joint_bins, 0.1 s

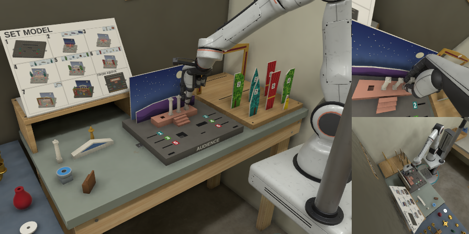R joints -22 7 123 -66 32 85, 606 150 908, 9 7 -99, 93 -37 6, 1, tips 22 54 176, 34 76 178, 9 77 178, -14 61 79, -31 59 73. Torso joints 456. Base. Camera -344 761 1436, 76 -44 -48, -50 -86 1

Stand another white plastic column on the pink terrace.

128 129 128 127 127 130 0 128 128 128 128 128 128 128 128 128 128 128 128 128 128 128 128 128 128 128
